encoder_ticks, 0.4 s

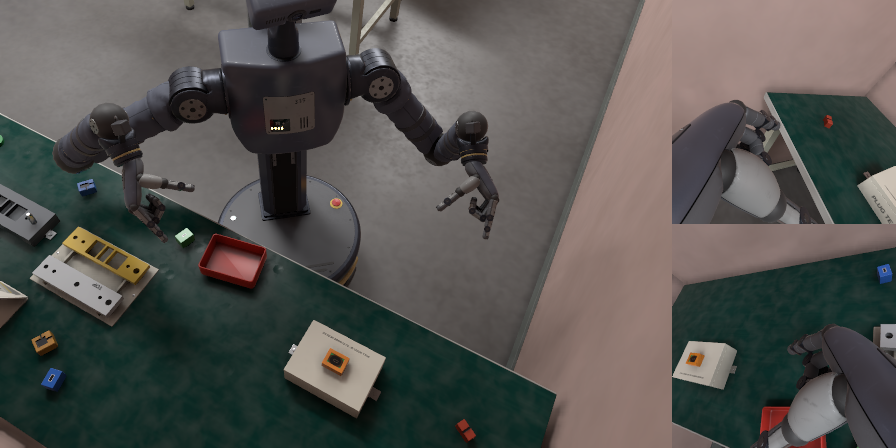R joints 5 65 41 142 88 -90 107, 389 -280 255, 34 78 -53, 76 -56 -33, 72, tips 15 -12 123, 15 105 124, 6 43 74, -10 40 66, -21 39 59. L joints 9 37 31 136 52 -86 77, 476 337 196, 57 -65 -50, -74 -67 3, 72, tips 15 12 123, 15 -105 124, 6 -43 74, -10 -40 67, -21 -38 61. Torso joints 521. Camera 1060 -128 1198, -52 15 -84, 20 98 5
2105,2789,2512,3660,3045,1025,3263,72,15,-12,123,15,105,124,6,43,74,-10,40,66,-21,39,59,2147,2464,2402,3601,2641,1067,2927,72,15,12,123,15,-105,124,6,-43,74,-10,-40,67,-21,-38,61,521

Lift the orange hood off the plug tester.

2106,2790,2512,3661,3045,1024,3264,72,15,-12,123,16,106,124,6,43,74,-10,40,66,-21,39,59,2149,2464,2399,3600,2640,1067,2928,72,15,12,123,16,-106,124,6,-43,74,-10,-40,66,-21,-39,59,521
